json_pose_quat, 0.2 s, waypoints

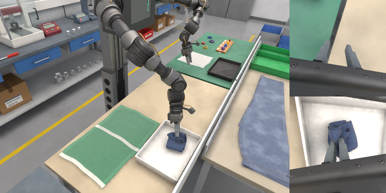R 631 -380 908, 34 -33 -88, 15 -90 40, 9. L 407 288 975, 34 3 -94, 9 -100 0, 40. Base. Camera 848 -1076 1692, -42 67 -61, 84 55 3
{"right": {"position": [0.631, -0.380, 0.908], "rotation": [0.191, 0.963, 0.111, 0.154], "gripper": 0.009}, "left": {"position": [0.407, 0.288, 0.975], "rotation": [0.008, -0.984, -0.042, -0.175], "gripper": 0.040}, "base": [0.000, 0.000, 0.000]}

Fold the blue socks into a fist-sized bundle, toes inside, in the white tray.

{"right": {"position": [0.632, -0.389, 0.935], "rotation": [0.155, 0.970, 0.105, 0.154], "gripper": 0.005}, "left": {"rotation": [0.007, -0.984, -0.043, -0.174]}}
